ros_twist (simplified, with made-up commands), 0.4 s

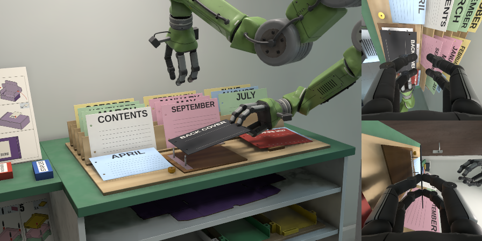R 402 121 914, -1 99 -16, 0 16 99, 0, tips 18 -5 146, 18 6 146, -18 6 145, -18 -5 145. L 436 283 1067, 32 -13 -94, 95 5 32, 17, tips 18 17 146, 18 -17 147, -18 -17 146, -18 17 146. Base. Camera -642 802 1257, 87 -42 -25, -44 -90 -3

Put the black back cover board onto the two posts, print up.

right_twist: {linear: {x: 0.005, y: 0.017, z: -0.004}, angular: {x: -0.12, y: 0.01, z: 0.08}}
right_gripper: {position: 0.000}
right_thumb: {thumb_x: 0.000, thumb_y: 0.000, thumb_z: 0.000}
right_index: {index_x: 0.000, index_y: 0.000, index_z: 0.000}
right_middle: {middle_x: 0.000, middle_y: 0.000, middle_z: 0.000}
right_ring: {ring_x: 0.000, ring_y: 0.000, ring_z: 0.000}
left_twist: {linear: {x: 0.000, y: 0.000, z: 0.000}, angular: {x: 0.00, y: 0.00, z: 0.00}}
left_gripper: {position: 0.018}
left_thumb: {thumb_x: 0.000, thumb_y: 0.000, thumb_z: 0.000}
left_index: {index_x: 0.000, index_y: 0.000, index_z: 0.000}
left_middle: {middle_x: 0.000, middle_y: 0.000, middle_z: 0.000}
left_ring: {ring_x: 0.000, ring_y: 0.000, ring_z: 0.000}
cmd_vel: {linear: {x: 0.000, y: 0.000}, angular: {z: 0.000}}
